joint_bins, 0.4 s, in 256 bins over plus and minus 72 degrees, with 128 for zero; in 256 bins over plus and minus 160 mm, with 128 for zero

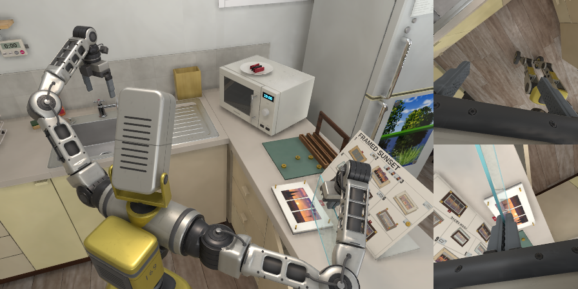R joints 81 87 -53 96 -81 101 165, 391 -462 274, 25 15 -95, -47 88 2, 2. L joints -5 144 13 61 139 -115 -8, 340 442 500, 0 0 -100, 0 -100 0, 110. Torso joints 478. Base. Camera -342 -440 1007, 70 38 -60, 47 -88 -1

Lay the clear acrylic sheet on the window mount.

128 127 128 125 128 126 123 1 128 128 128 128 128 128 128 255 128 128 128 128
